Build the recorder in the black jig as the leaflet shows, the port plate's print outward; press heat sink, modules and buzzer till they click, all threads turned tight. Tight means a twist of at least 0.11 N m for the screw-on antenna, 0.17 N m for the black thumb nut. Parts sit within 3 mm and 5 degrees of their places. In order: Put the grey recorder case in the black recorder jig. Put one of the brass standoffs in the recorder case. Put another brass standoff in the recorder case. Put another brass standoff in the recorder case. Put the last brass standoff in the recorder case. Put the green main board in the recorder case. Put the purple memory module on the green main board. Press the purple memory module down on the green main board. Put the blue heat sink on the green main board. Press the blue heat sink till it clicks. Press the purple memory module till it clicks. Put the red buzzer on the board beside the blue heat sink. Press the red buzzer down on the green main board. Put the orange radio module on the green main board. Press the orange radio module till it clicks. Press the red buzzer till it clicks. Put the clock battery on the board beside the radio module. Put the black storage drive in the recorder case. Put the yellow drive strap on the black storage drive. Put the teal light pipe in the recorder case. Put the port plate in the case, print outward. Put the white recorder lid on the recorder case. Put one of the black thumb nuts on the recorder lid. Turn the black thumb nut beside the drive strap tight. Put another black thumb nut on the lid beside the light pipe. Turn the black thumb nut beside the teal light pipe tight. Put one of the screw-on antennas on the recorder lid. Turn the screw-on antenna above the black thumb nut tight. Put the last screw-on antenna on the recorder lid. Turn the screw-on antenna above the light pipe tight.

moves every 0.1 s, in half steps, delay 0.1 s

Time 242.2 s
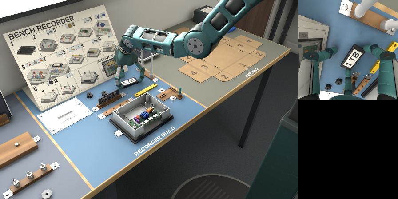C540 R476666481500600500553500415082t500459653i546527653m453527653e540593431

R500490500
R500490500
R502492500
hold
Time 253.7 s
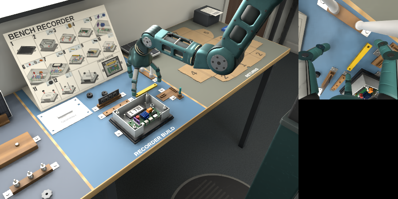C540 R491663472500600500568500427130t500439652i569540653m432539653e557601421

R500510500
R500506500
R502504502
R504502504
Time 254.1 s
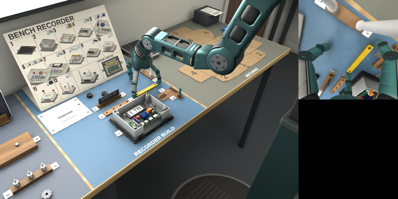C540 R491665472500600500568500427130t500439652i569540653m432539653e557601421

R506502505
hold
R502502502
R502504500
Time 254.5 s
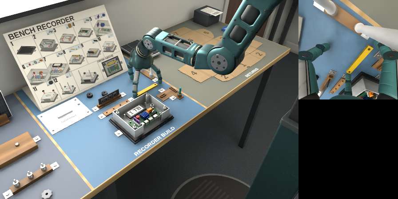C540 R492666473499600500568500427130t500439652i569540653m432539653e557601421

hold
hold
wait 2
Ri495497500m505497500
hold
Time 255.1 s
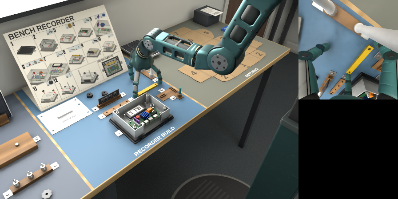C540 R492666473499600500568500427130t500439652i569540653m432539653e557601421

hold
Rm502499500
Ri498499500m503498500
Ri497498500m504498500
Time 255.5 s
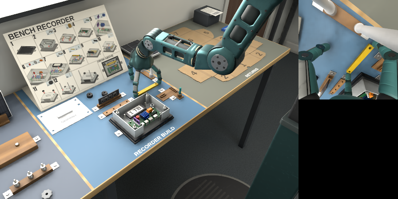C540 R492666473499600500568500427124t500439652i566538652m436537652e557601421

Ri496498500m505497500
Ri495497501
Rm505497501
hold
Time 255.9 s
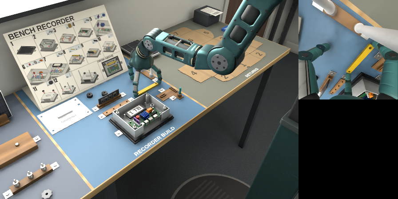C540 R492666473499600500568500427123t500439652i565538652m437536652e557601421

hold
R500496502
R500494500
R498492500
R500490500
R500490500
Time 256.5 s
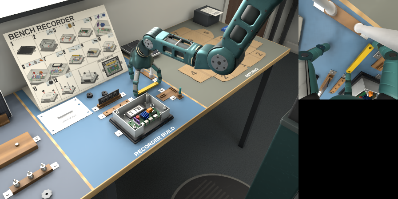C540 R492665473500600500568500427123t500439652i566538652m437536652e557601421

R500492500
hold
hold
hold
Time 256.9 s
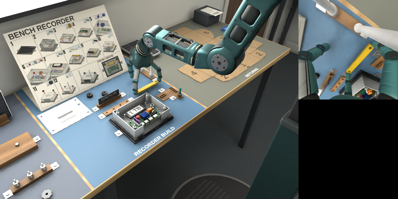C540 R492664473500600500568500427123t500439652i566538652m437536652e557601421

R499490494
R497476484
R492454471502500500500
R486440457
R481434439
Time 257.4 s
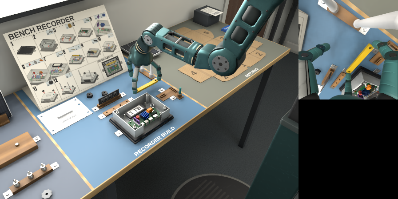C540 R491659470500600500568501427123t500439652i566538652m437536652e558602420

R478438424
R474456408500498500500
R472476400
R472500402500498500500
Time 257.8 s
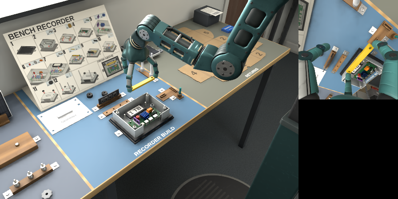C540 R487647456499600501569502427123t500439652i566538652m437536652e559602415

R475518414
R483534437500498500500
R489538461
R494536480
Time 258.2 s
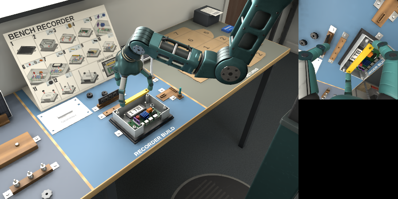C540 R482649438499600502569502428123t500439652i566538652m437536652e559602411

R499528494
R500516500
hold
hold
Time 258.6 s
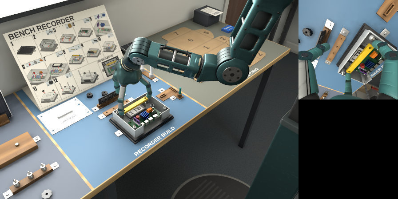C540 R481655436499600502570502428123t500439652i566538652m437536652e559603411

hold
R500502500
R500506500502500502500
R502512500
R502518500
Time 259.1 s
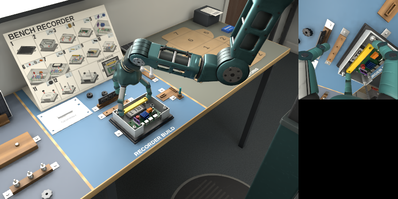C540 R481656436498600503570503428123t500439652i566538652m437536652e559603410

R500518500
R500516500
R500512500
R500508500
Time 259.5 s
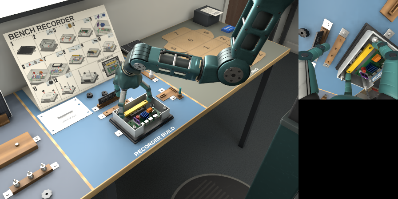C540 R481660436498600503570503428123t500439652i566538652m437536652e560603410

hold
hold
hold
Ri503502500m494503500
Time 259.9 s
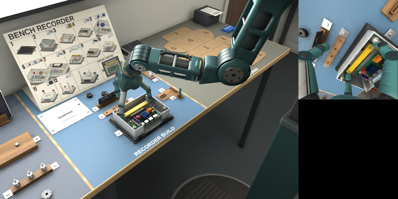C540 R481660436498600503570503428123t500439652i566538652m437536652e560603410

Ri504503500m493504500
Ri505503500m493504500
Ri501501500m499501500
Ri498499500m503499500
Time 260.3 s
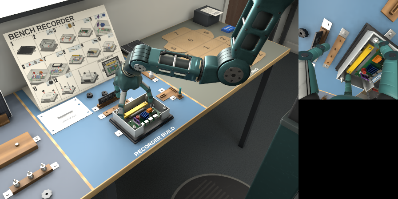C540 R481660436498600503570503428131t500439652i570540652m431540652e560603410

Ri496498501m505497500
Ri498499500m503498500
Rm500500501
Ri501501500m499501500
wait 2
R500496500
R500490500
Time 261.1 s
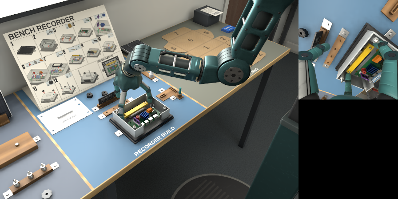C540 R481660436498600503570503428127t500439652i568539652m434538652e560603410

R500482500
R500474500
R500470500
R500472500
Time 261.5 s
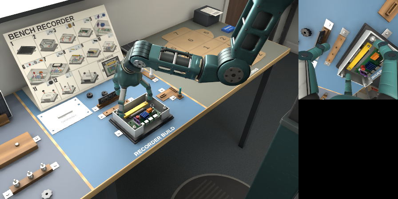C540 R481656436498600503570503428127t500439652i568539652m434538652e560603410

R500478500
R500484500
hold
hold
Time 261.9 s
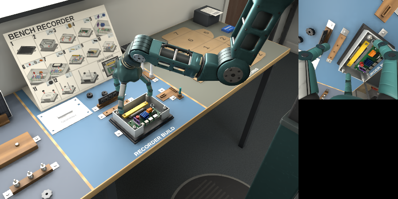C540 R482652436498600503570503428127t500439652i568539652m434538652e560603410

hold
Rt500519500i488493502m513492502
Rt500524501i480488504m520488503
Rt500522501i480488503m520488502
Rt500520500i480488501m519489501
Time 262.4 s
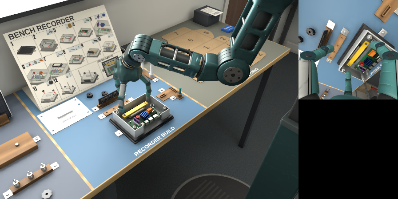C540 R482652436498600503570503428101t500455653i558533654m445532654e560603410

Rt500519499i481489499m517490500
Rt500515499i483490499m516491499
Ri485491499m515491499
Ri486492499m514492499
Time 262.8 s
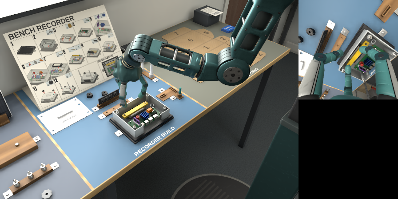C540 R482652436498600503570503428050t500479653i534520655m467519655e560603410

Ri486492498m513492498
Rt500501500i490494498
hold
hold
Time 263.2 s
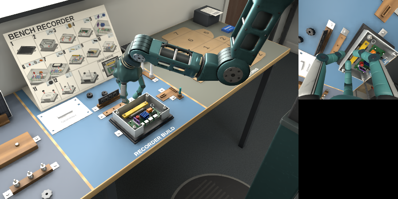C540 R482652436498600503570503428023t500482652i518510653m482510653e560603410

R510496505500506500500m502499499
R525490510500516500500i499499500m501499500
R548482520500530500500
R567478529498542500500
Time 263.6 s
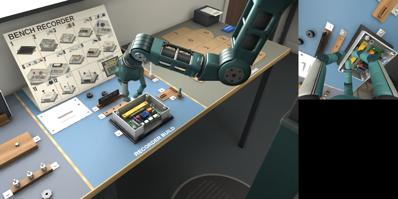C540 R484651436498600503566503425019t500482652i516509653m485509652e561603410

R587478535498554500500
R600482540498562500500
R606490543498566500500
R604500543498566498500
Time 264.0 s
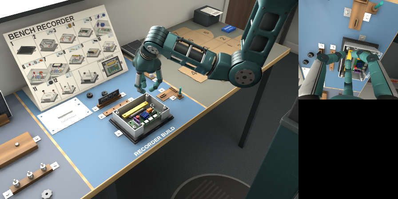C540 R500647443498600502536502407018t500482652i515509653m485509653e570604409

R600510540498564498500
R589518537498558498500
R577522532500548498500
R564522527500540498500
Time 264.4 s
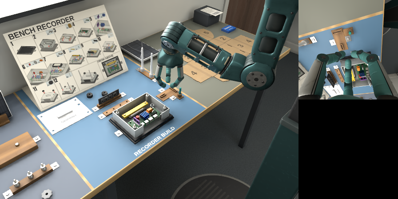C540 R520648451498600500492500400018t500482652i515509653m485509653e578604406

R546518518500528498500
R527512512500518498500
R512506505500508498500
hold
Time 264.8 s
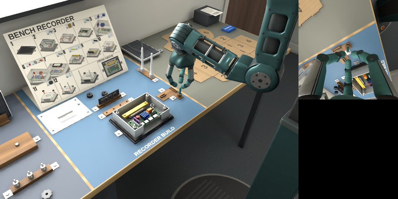C540 R530652456499600500470500405018t500482652i515509653m485509653e581604404

hold
R500500500
hold
R500502500
R500506500
R500512500
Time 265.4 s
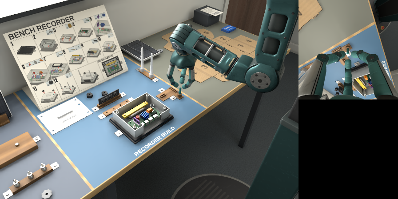C540 R531652456500600500469500405018t500482652i515509653m485509653e581604404

R500516500
R500518500
R502516500
R502512500
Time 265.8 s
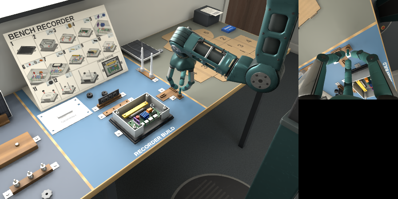C540 R531655456500600500469500405018t500482652i515509653m485509653e581604404

R500506500
hold
hold
Rt500503500i497498500m503498500
Rt500505500i495497500m505497500
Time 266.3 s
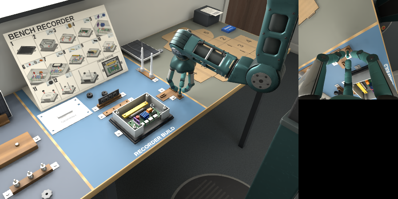C540 R531657456500600500469500405018t500482652i515509653m485509653e582604404

Rt500505500m505497500
Rt500505500i495497500m505497500
Rt500505500i495497500m505497500
R500502500t500505500i495497500m506497500
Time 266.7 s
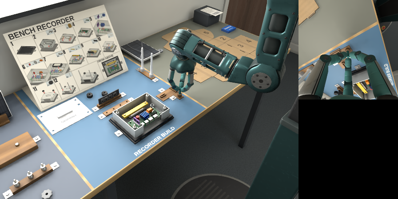C540 R531657456500600500469500405007t500488653i510506653m490506653e582604404

Rt500503497i495497496m506497496
R500502500t500507495i490494492m511494492
Rt500511493i486492489m515492489
Ri487492492m514492491
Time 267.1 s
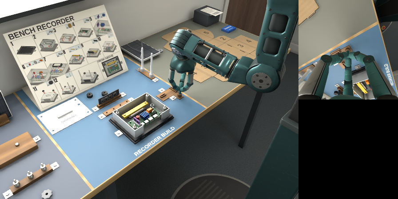C540 R531657456500600500469500405003t500489652i509505652m492505653e582604404

Rt500510495
hold
Ri487492492m513492492
hold
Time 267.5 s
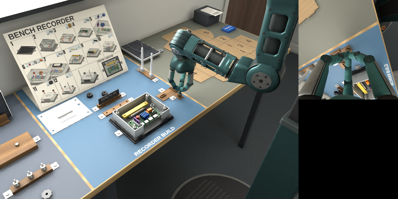C540 R531657456500600500469500405003t500490652i508505652m492504652e582604404

R500496500
R500492500
R500486500
R500480500
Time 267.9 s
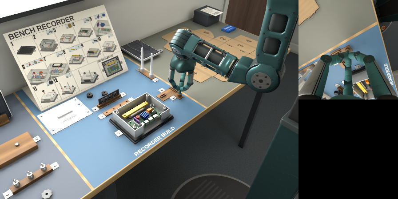C540 R531656456500600500469500405003t500490652i508505652m492505652e582604404

R500474500
R496470498500498498500
R485464491500492500500
R470462480500484500500
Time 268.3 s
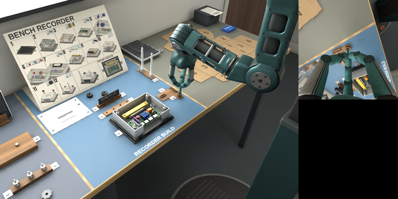C540 R531651456500600500470500405003t500490652i508505652m492505652e581604404

R451464468500474500500
R432470456500464500500
R421480446500456500500
R417492445500456500500
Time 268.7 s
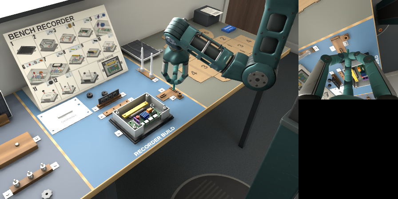C540 R522644449500600501486501401003t500490652i508505652m492505652e578604407

R426502452498460500500
R438508459498466500500
R457508471498476502500
R474506482498486502500
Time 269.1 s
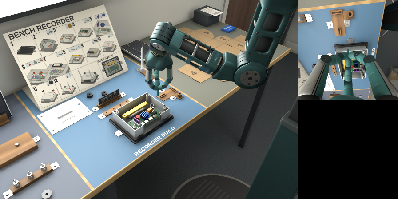C540 R507644439501600501515501401003t500490652i508505652m492505652e571604409

R489502493500494502500
R496500498
Ri488491492m513492492
Ri488491492m513492492
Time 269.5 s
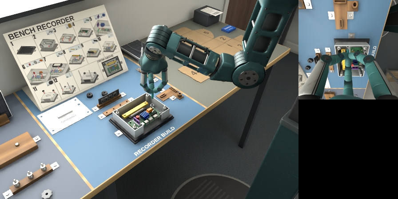C540 R503644437500600501522501402003t500490652i508505652m492505652e570604409

Ri488491492m513492492
R500502500500500498500i488491492m513492492
R500506500i488491492m513492492
R498512500500500498500i488491492m513492492
R498518502500500498500i488491492m513492492
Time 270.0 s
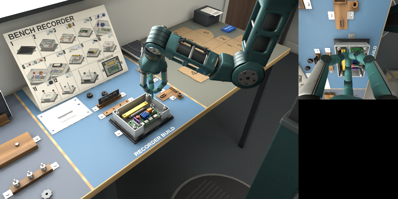C540 R503645437500600501521500402003t500490652i508505652m492505652e570604409

R498522500500500498500i488491492m513492492
R500526500500500498500i488491492m513492492
R500526500i488491492m513492492
R502524500i488491492m513492492
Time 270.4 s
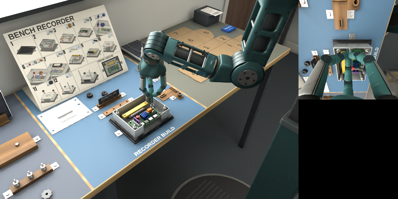C540 R503650437502600500522500402003t500490652i508505652m492505652e570604409

R502518500i488491492m513492492
R500514500i488491492m513492492
R500508500i488491492m513492492
R500506500i488491492m513492492
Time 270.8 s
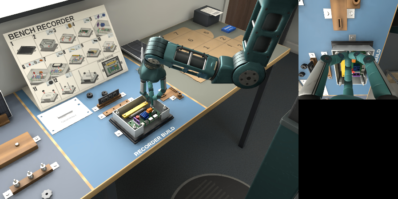C540 R503654437502600500521500402003t500490652i508505652m492505652e570604409

Ri488491492m513492492
Ri488491492m512492492
Ri488491492m512492492
Ri488491492m513492492
Rt500508496i491493494m510494494
Rt500503499i497497498m503498498
Rt500499500i501500500m499500500
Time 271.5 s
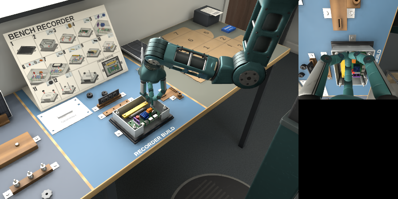C540 R503654437502600500521500402003t500490652i509505652m492505652e570604409

Rt500499500i501501500
Rt500498500i501501500m499501500
Rt500498500i502501500m498501500
Rt500498500
Ri502501500m497502500
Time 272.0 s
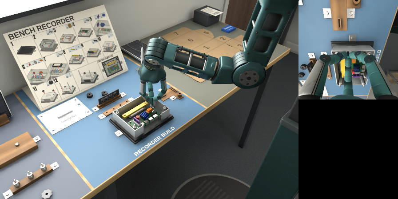C540 R503654437502600500521500402008t500487652i511506652m490506653e570604409

hold
hold
hold
Rt500499500
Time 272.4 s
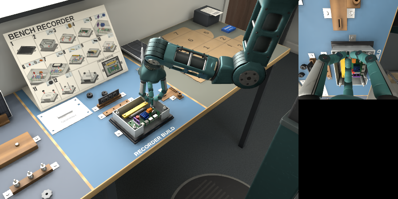C540 R503654437502600500521500402012t500486652i512507652m487507653e570604409

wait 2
R500498500
R500496500
R500492500
R500492500
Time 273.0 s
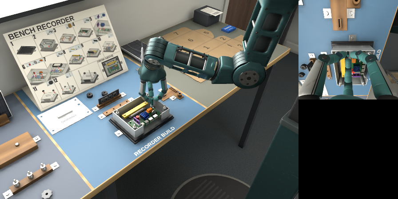C540 R503654437502600500521500402013t500485652i513507652m487508653e570604409

R500492500
hold
hold
hold
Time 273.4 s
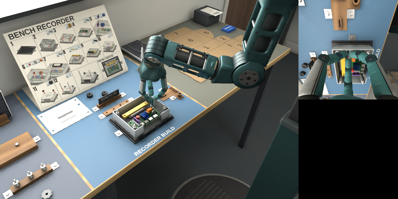C540 R503652437502600500522500402013t500485652i513507652m487508653e570604409

Rt500497500i503502500m498501500
hold
Rt500498500
hold
R500498500
hold
